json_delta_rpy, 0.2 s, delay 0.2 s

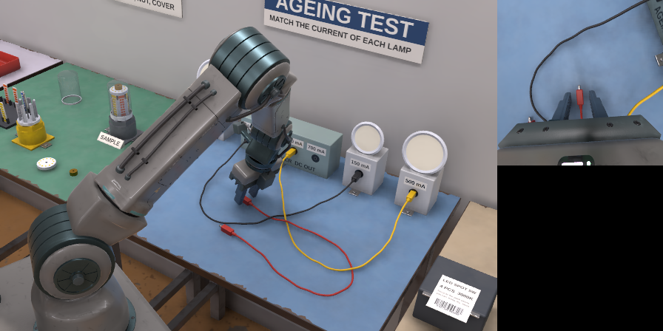R 536 191 22, -2 33 -94, 100 8 1, 34. Base. Camera -138 -690 843, 51 66 -55, 80 -60 2

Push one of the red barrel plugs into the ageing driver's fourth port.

{"arm": {"position": {"x": -0.2, "y": 0.0, "z": -0.5}}}
